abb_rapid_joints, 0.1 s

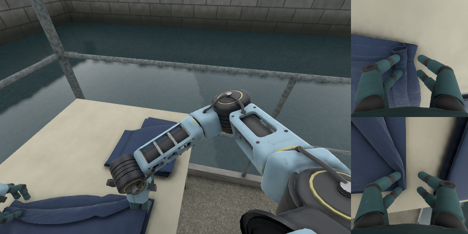R joints 79 34 -105 117 -117 85 -51, 388 -112 27, 14 -16 -98, 73 -64 21, 33, tips 18 -25 131, 19 24 131, -19 24 131, -19 -24 131. L joints 73 39 -86 66 -95 67 -14, 600 245 29, 14 -15 -98, 76 -62 21, 34, tips 18 24 131, 19 -27 131, -19 -23 131, -19 23 131. Torso joints 692. Base. Head -36 41. Camera 122 -48 600, 61 -44 -66, -58 -81 0
T_ROB_R: MoveAbsJ [78.9,34.2,-104.7,116.8,-117.2,84.5,-51.0], vmax, fine, tool0;
T_ROB_R: g_MoveTo 32.8;
T_ROB_R: Set_thumb [18.5,-24.5,130.9];
T_ROB_R: Set_index [18.6,24.5,131.0];
T_ROB_R: Set_middle [-18.6,24.1,130.9];
T_ROB_R: Set_ring [-18.6,-24.2,130.8];
T_ROB_L: MoveAbsJ [72.9,39.4,-86.5,65.8,-94.7,66.6,-13.5], vmax, fine, tool0;
T_ROB_L: g_MoveTo 34.3;
T_ROB_L: Set_thumb [18.3,23.7,131.3];
T_ROB_L: Set_index [18.6,-26.8,130.6];
T_ROB_L: Set_middle [-18.6,-23.4,130.7];
T_ROB_L: Set_ring [-18.6,23.1,131.0];
Set_torso [691.6];
Set_base [0.0,0.0,0.0];
Set_head [-35.6,41.0];

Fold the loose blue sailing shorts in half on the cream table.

T_ROB_R: MoveAbsJ [79.6,35.2,-105.1,116.1,-117.6,84.6,-52.5], vmax, fine, tool0;
T_ROB_R: g_MoveTo 32.0;
T_ROB_R: Set_thumb [18.5,-24.4,130.9];
T_ROB_R: Set_index [18.6,24.6,131.1];
T_ROB_R: Set_middle [-18.6,24.0,130.9];
T_ROB_R: Set_ring [-18.6,-23.9,130.8];
T_ROB_L: MoveAbsJ [72.6,37.4,-85.9,63.5,-94.4,65.2,-14.1], vmax, fine, tool0;
T_ROB_L: g_MoveTo 37.0;
T_ROB_L: Set_thumb [18.3,23.9,130.9];
T_ROB_L: Set_index [18.6,-29.0,130.4];
T_ROB_L: Set_middle [-18.6,-23.9,130.6];
T_ROB_L: Set_ring [-18.6,23.7,130.9];
